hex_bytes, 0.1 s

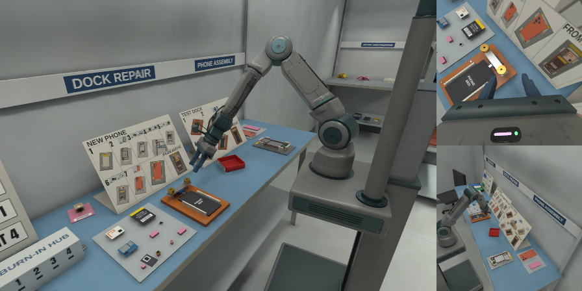R -111 506 902, -55 81 -19, -32 0 95, 55. Camera 614, -1 42 91, 100 1 0

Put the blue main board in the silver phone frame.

8C774A89884780C798807
